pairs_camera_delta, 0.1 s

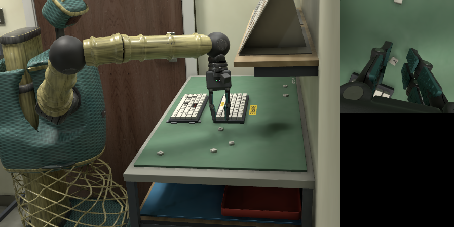R 168 3 1566, 6 99 13, -100 6 7, 29. Base. Camera 600, -7 -94 -33

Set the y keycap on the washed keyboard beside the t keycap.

position x=-3 y=+10 z=+2 rotation rx=+10.0 ry=+14.9 rz=+3.8 | base forward=+0 left=+0 turn_left=+0.0
